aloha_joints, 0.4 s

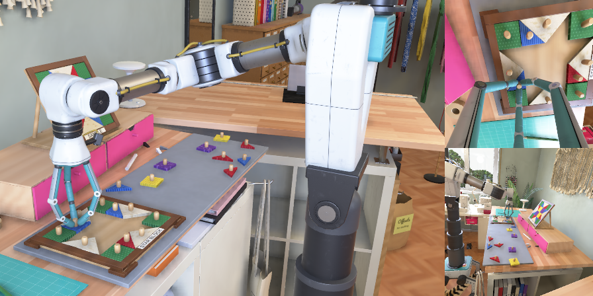R joints 72 8 -89 89 72 -89 -62, 554 91 37, 0 0 -100, -80 60 0, 7, tips 0 -9 198, 8 5 198, -9 6 198. Torso joints 501. Base. Camera -99 801 572, 37 -86 -36, -91 -41 4
[1.261, 0.146, -1.561, 1.560, 1.249, -1.545, -1.075, 0.04, 0.000, -0.009, 0.198, 0.008, 0.005, 0.198, -0.009, 0.006, 0.198, 0.501, 0.000, 0.000, 0.000]

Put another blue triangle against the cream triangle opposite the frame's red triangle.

[1.260, 0.146, -1.562, 1.558, 1.248, -1.543, -1.076, 0.07, 0.000, -0.012, 0.198, 0.010, 0.007, 0.199, -0.012, 0.008, 0.199, 0.501, 0.000, 0.000, 0.000]
